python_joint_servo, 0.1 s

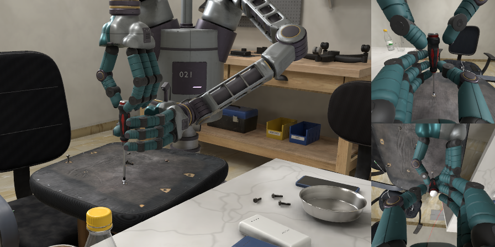R joints 13 54 18 75 -42 58 -33, 822 -238 213, 1 0 -100, 57 82 1, 37, tips 0 -34 231, 37 31 235, 0 32 234, -37 31 234. L joints 32 104 41 89 119 43 -136, 827 -238 119, 74 -67 -1, -67 -74 0, 18, tips 0 25 232, 37 -26 235, 0 -21 236, -37 -15 235. Torso joints 175. Camera 2074 -178 461, -97 8 -25, 8 100 1
right.servo_j([0.230, 0.949, 0.314, 1.303, -0.726, 1.018, -0.584])
right.gripper.move(0.037)
right.move_thumb(0.000, -0.034, 0.231)
right.move_index(0.037, 0.031, 0.235)
right.move_middle(0.000, 0.032, 0.234)
right.move_ring(-0.037, 0.031, 0.234)
left.servo_j([0.556, 1.808, 0.715, 1.545, 2.076, 0.749, -2.377])
left.gripper.move(0.018)
left.move_thumb(0.000, 0.025, 0.232)
left.move_index(0.037, -0.026, 0.235)
left.move_middle(0.000, -0.021, 0.236)
left.move_ring(-0.037, -0.015, 0.235)
torso.move(0.175)

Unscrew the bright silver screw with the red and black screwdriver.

right.servo_j([0.177, 0.951, 0.232, 1.281, -0.643, 1.003, -0.192])
right.move_ring(-0.037, 0.032, 0.234)
left.servo_j([0.556, 1.809, 0.715, 1.544, 2.074, 0.750, -2.376])
left.gripper.move(0.003)
left.move_thumb(0.000, 0.021, 0.230)
left.move_index(0.037, -0.023, 0.234)
left.move_middle(0.000, -0.018, 0.234)
left.move_ring(-0.037, -0.012, 0.233)
